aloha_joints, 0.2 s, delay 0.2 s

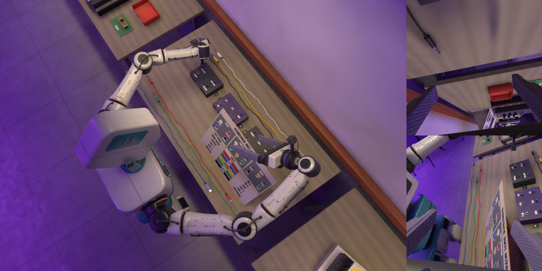R joints 102 39 -79 52 146 -108 -40, 494 -177 394, -31 77 -55, 87 -1 -50, 128. L joints 92 36 -110 55 56 -89 -72, 612 538 139, 6 74 -67, -100 8 0, 128. Torso joints 404. Base. Camera 228 -371 1459, 11 29 -95, 84 -53 -6
[1.609, 0.636, -1.925, 0.955, 0.978, -1.550, -1.252, 1.00, 1.781, 0.684, -1.385, 0.915, 2.550, -1.885, -0.704, 1.00, 0.404, 0.000, 0.000, 0.000]

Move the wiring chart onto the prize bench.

[1.609, 0.635, -1.925, 0.954, 0.978, -1.549, -1.252, 1.00, 1.686, 0.689, -1.378, 0.893, 2.499, -1.872, -0.804, 0.70, 0.404, 0.000, 0.000, 0.000]
